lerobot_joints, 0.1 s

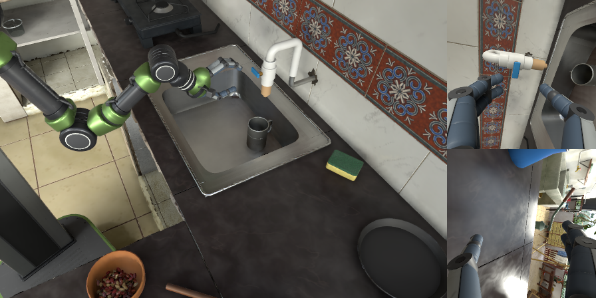R joints 0 16 110 0 -111 0, 665 -221 1036, 82 0 -57, 57 0 82, 126, tips 0 -75 146, 12 74 147, -12 74 147. L joints 52 13 120 -8 -94 18, 408 727 1136, 34 92 -19, 3 -21 -98, 59, tips 0 39 145, 12 -38 146, -12 -38 147. Torso joints 656. Camera 937 120 1740, -45 48 -76, 73 69 0
{"right_j1.pos": 0.1, "right_j2.pos": 16.4, "right_j3.pos": 110.2, "right_j4.pos": 0.1, "right_j5.pos": -111.3, "right_j6.pos": 0.1, "right_grip.pos": 100, "right_thumb_x.pos": 0.0, "right_thumb_y.pos": -74.8, "right_thumb_z.pos": 145.6, "right_index_x.pos": 11.5, "right_index_y.pos": 73.7, "right_index_z.pos": 146.7, "right_middle_x.pos": -11.5, "right_middle_y.pos": 73.7, "right_middle_z.pos": 146.7, "left_j1.pos": 51.7, "left_j2.pos": 13.4, "left_j3.pos": 119.6, "left_j4.pos": -8.1, "left_j5.pos": -94.0, "left_j6.pos": 17.9, "left_grip.pos": 47, "left_thumb_x.pos": 0.0, "left_thumb_y.pos": 38.7, "left_thumb_z.pos": 145.4, "left_index_x.pos": 11.5, "left_index_y.pos": -37.7, "left_index_z.pos": 146.4, "left_middle_x.pos": -11.5, "left_middle_y.pos": -38.2, "left_middle_z.pos": 146.7, "t1.pos": 656.3}

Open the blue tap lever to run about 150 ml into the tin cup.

{"right_j1.pos": 0.1, "right_j2.pos": 16.3, "right_j3.pos": 110.2, "right_j4.pos": 0.1, "right_j5.pos": -111.3, "right_j6.pos": 0.1, "right_grip.pos": 100, "right_thumb_x.pos": 0.0, "right_thumb_y.pos": -74.8, "right_thumb_z.pos": 145.6, "right_index_x.pos": 11.5, "right_index_y.pos": 73.6, "right_index_z.pos": 146.8, "right_middle_x.pos": -11.5, "right_middle_y.pos": 73.6, "right_middle_z.pos": 146.8, "left_j1.pos": 50.4, "left_j2.pos": 14.8, "left_j3.pos": 119.8, "left_j4.pos": -12.5, "left_j5.pos": -96.5, "left_j6.pos": 14.5, "left_grip.pos": 48, "left_thumb_x.pos": 0.0, "left_thumb_y.pos": 39.5, "left_thumb_z.pos": 145.3, "left_index_x.pos": 11.5, "left_index_y.pos": -38.5, "left_index_z.pos": 146.2, "left_middle_x.pos": -11.5, "left_middle_y.pos": -38.0, "left_middle_z.pos": 147.2, "t1.pos": 656.3}
